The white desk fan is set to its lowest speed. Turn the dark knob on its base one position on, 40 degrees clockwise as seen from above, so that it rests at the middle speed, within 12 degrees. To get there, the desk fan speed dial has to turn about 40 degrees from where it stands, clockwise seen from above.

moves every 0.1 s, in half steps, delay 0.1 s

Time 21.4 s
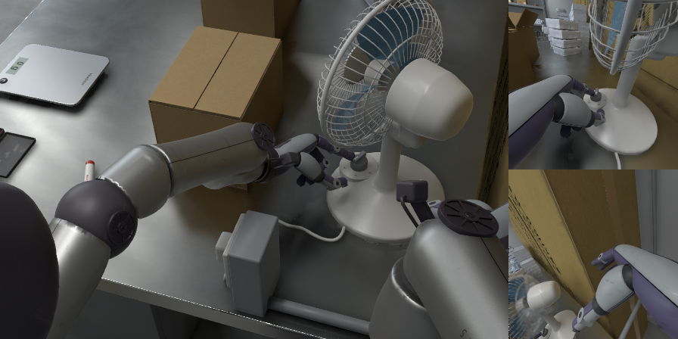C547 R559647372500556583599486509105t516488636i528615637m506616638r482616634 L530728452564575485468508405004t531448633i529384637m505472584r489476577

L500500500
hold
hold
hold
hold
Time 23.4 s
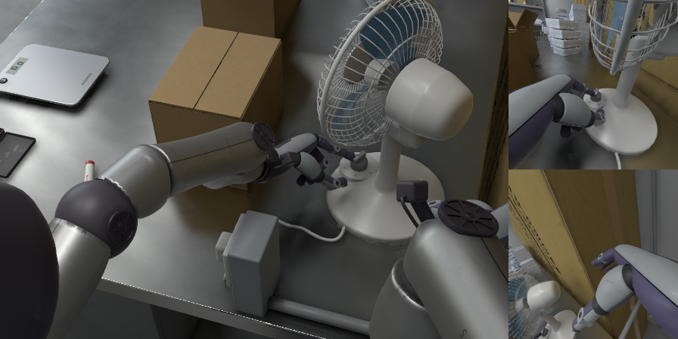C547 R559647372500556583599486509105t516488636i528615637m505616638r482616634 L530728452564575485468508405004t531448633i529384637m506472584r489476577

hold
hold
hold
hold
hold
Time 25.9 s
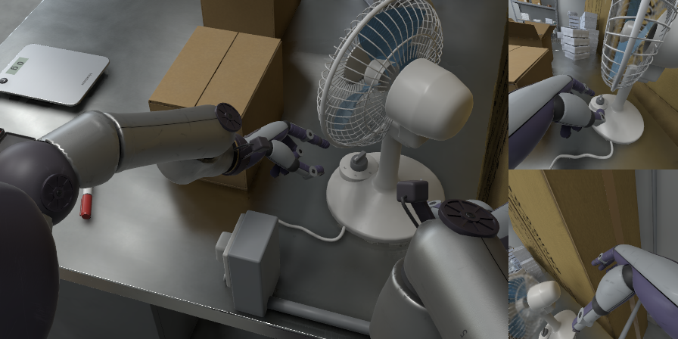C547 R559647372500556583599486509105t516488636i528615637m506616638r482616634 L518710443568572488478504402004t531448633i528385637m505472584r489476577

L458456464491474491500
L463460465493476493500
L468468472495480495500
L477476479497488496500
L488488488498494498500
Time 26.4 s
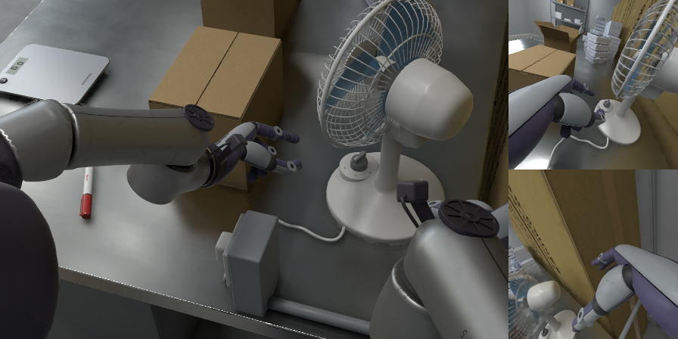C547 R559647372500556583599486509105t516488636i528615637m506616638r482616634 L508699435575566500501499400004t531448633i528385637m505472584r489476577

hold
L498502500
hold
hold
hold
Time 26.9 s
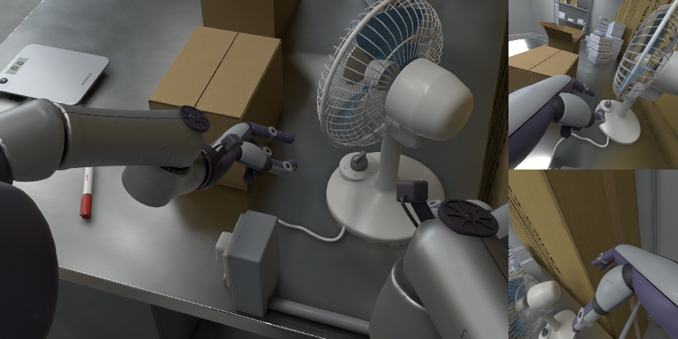C547 R559647372500556583599486509105t516488636i528615637m505616638r482616634 L507698434575566501503498400004t531448633i528385637m506472584r489476577

hold
hold
hold
hold
hold
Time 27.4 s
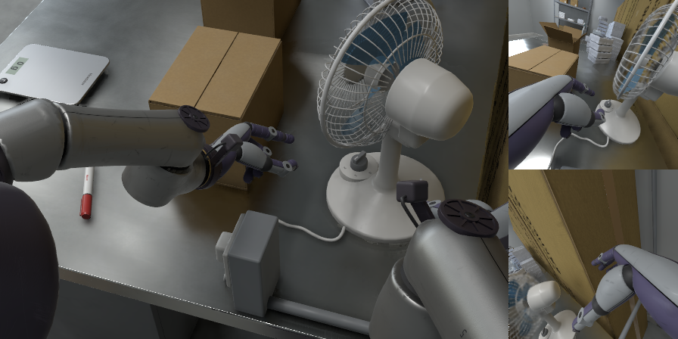C547 R559647372500556583599486509105t516488636i528615637m505616638r482616634 L507698434575566501503498400004t531448633i528385637m505472584r489476577

hold
hold
hold
hold
hold
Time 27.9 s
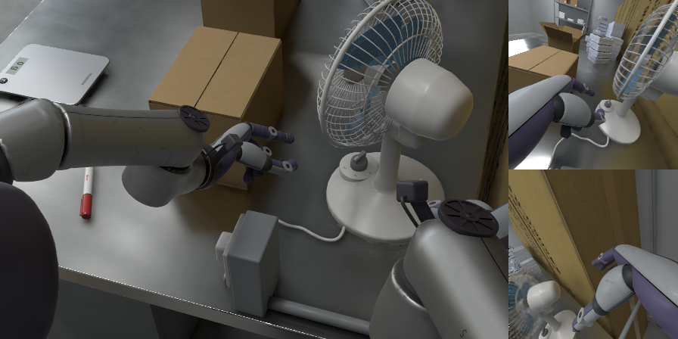C547 R559647372500556583599486509105t516488636i528615637m506616638r482616634 L507698434575566501502498400004t531448633i528385637m505472584r489476577

hold
hold
hold
hold
hold
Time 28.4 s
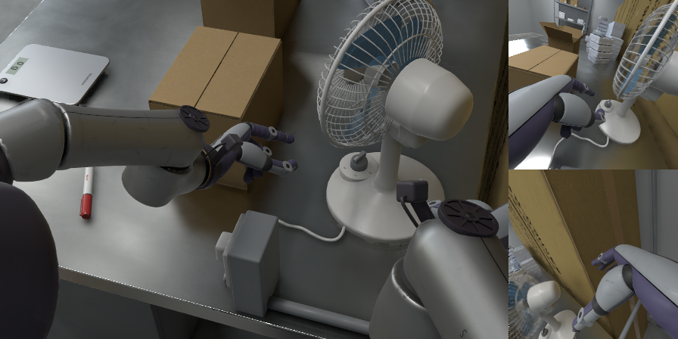C547 R559647372500556583599486509105t516488636i528615637m506616638r482616634 L507698434575566501502498400004t531448633i528385637m505472584r489476577

hold
hold
hold
hold
hold
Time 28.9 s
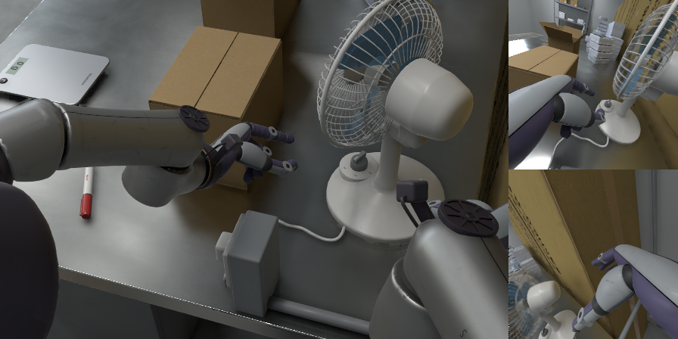C547 R559647372500556583599486509105t516488636i528615637m506616638r482616634 L507698434575566501502498400004t531448633i528385637m506472584r489476577

done
